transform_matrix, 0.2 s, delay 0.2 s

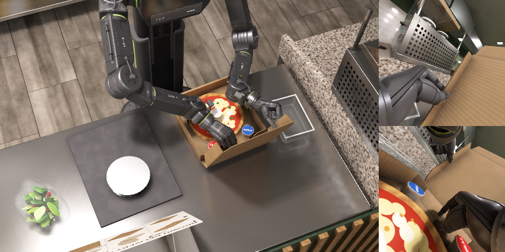R 556 54 20, 44 28 -86, 72 47 52, 3, tips 13 28 104, 13 51 106, 5 37 62, -8 33 56, -18 32 50. L 609 189 158, 97 -7 -24, -16 -93 -34, 0, tips 15 -32 104, 14 -43 106, 5 -38 52, -9 -36 47, -18 -35 43. Base. Camera 1406 -475 1736, -48 20 -85, 36 93 2
right matrix: -0.541 0.718 0.438 0.556 0.841 0.466 0.276 0.054 -0.006 0.518 -0.856 0.020; gripper: 0.003; thumb: 0.013 0.028 0.104; index: 0.013 0.051 0.106; middle: 0.005 0.037 0.062; ring: -0.008 0.033 0.056; little: -0.018 0.032 0.050
left matrix: 0.198 -0.156 0.968 0.609 -0.371 -0.926 -0.074 0.189 0.907 -0.345 -0.241 0.158; gripper: 0.000; thumb: 0.015 -0.032 0.104; index: 0.014 -0.043 0.106; middle: 0.005 -0.038 0.052; ring: -0.009 -0.036 0.047; little: -0.018 -0.035 0.043
base: 0.000 0.000 0.000

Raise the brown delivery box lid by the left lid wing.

right matrix: -0.527 0.718 0.456 0.555 0.850 0.438 0.293 0.053 0.010 0.541 -0.841 0.080; gripper: 0.040; thumb: 0.014 -0.003 0.104; index: 0.012 0.057 0.106; little: -0.018 0.033 0.050
left matrix: 0.200 -0.161 0.967 0.611 -0.374 -0.924 -0.077 0.188 0.906 -0.346 -0.245 0.156; thumb: 0.014 -0.051 0.095; index: 0.018 -0.021 0.095; ring: -0.009 -0.036 0.046
